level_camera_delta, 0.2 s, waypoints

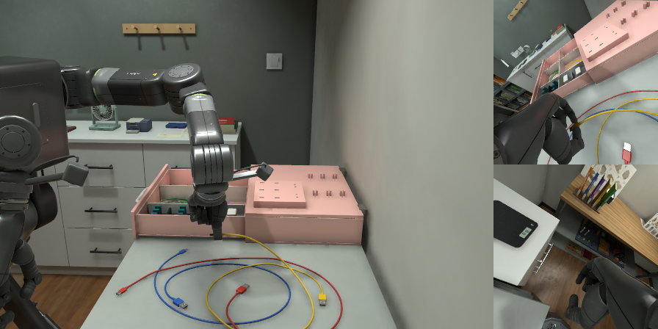R -303 358 479, 6 97 25, -21 26 -94, 11, tips 17 29 107, 18 65 108, 6 44 74, -10 40 66, -21 39 60. L -65 428 819, 1 100 -3, 18 -3 -98, 1, tips 18 -35 106, 18 -57 108, 6 -45 62, -10 -42 56, -22 -42 51. Base. Camera 1324, 0 31 95, 100 0 0

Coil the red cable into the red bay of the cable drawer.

R500500500500500500501t500500500i500500500m500500500r500499499l501500499 L485537501502495501499t501490495i502510494m500500500r500500501l501501501 B500500500
